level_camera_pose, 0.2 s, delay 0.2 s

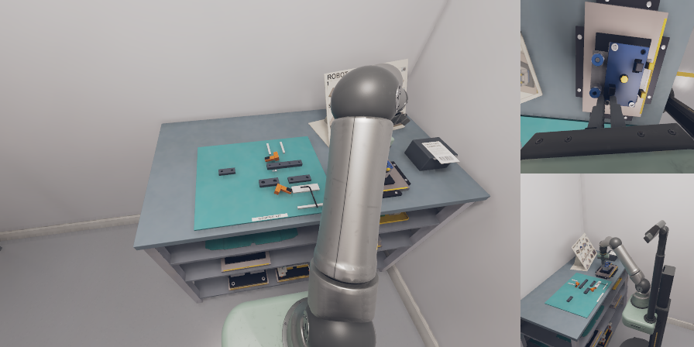R 374 559 570, 0 100 0, 34 0 -94, 9. Base. Head -9 49. Camera 660, 0 75 66, 100 0 0
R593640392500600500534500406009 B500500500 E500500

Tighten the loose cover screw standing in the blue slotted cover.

R593640392500600500452500412000 E499500
